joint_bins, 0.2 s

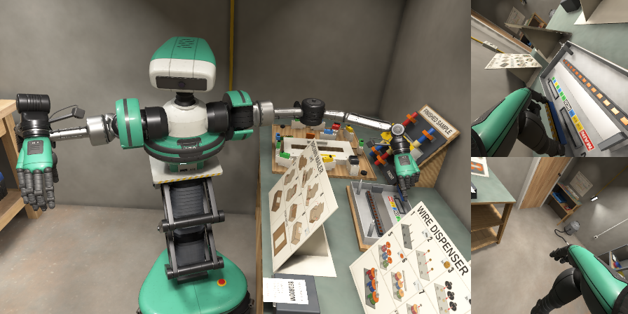R joints 38 86 8 112 87 -93 21, 431 -406 310, 0 0 -100, 100 0 0, 96, tips 15 -12 123, 21 106 124, 4 106 125, -13 107 122, -28 104 102. L joints 112 89 -107 48 125 -63 -81, 420 740 99, 13 23 -97, -90 43 -2, 58, tips 13 3 124, 16 -96 127, 7 -45 63, -10 -43 56, -22 -42 51. Torso joints 234. Base. Camera 1251 -188 826, -83 27 -49, 29 96 3

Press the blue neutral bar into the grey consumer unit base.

127 126 130 128 127 126 128 255 128 128 128 128 128 128 128 128 128 128 128 128 128 128 128 109 119 119 114 158 139 110 115 129 128 128 128 128 128 128 128 128 128 128 128 128 128 128 128 128 128 128
